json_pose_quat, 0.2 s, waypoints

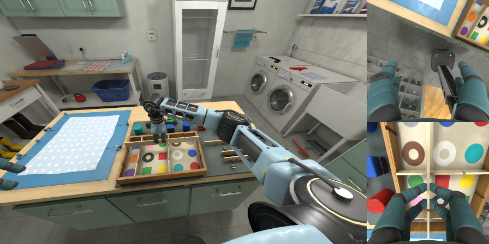R 549 -118 97, 0 0 -100, -94 34 0, 0, tips 19 -6 130, 19 8 130, -19 8 131, -19 -7 131. L 383 287 339, 0 0 -100, 0 -100 0, 112, tips 19 66 131, 19 -66 131, -19 -66 131, -19 66 131. Base. Head -26 41. Camera 129 -37 583, 67 -34 -66, -45 -90 0
{"right": {"position": [0.549, -0.118, 0.097], "rotation": [0.001, 0.574, -0.819, 0.000], "gripper": 0.000, "thumb": [0.019, -0.006, 0.130], "index": [0.019, 0.008, 0.130], "middle": [-0.019, 0.008, 0.131], "ring": [-0.019, -0.007, 0.131]}, "left": {"position": [0.383, 0.287, 0.339], "rotation": [0.001, 1.000, 0.001, -0.001], "gripper": 0.112, "thumb": [0.019, 0.066, 0.131], "index": [0.019, -0.066, 0.131], "middle": [-0.019, -0.066, 0.131], "ring": [-0.019, 0.066, 0.131]}, "base": [0.000, 0.000, 0.000], "head": [-0.462, 0.719]}

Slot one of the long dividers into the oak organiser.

{"right": {"position": [0.550, -0.116, 0.091], "rotation": [0.000, 0.574, -0.819, -0.017], "gripper": 0.001, "thumb": [0.019, 0.017, 0.116], "index": [0.019, -0.029, 0.102], "middle": [-0.019, -0.031, 0.099], "ring": [-0.019, 0.030, 0.101]}, "left": {"position": [0.383, 0.286, 0.339], "rotation": [0.000, 1.000, 0.001, 0.000]}, "head": [-0.458, 0.721]}
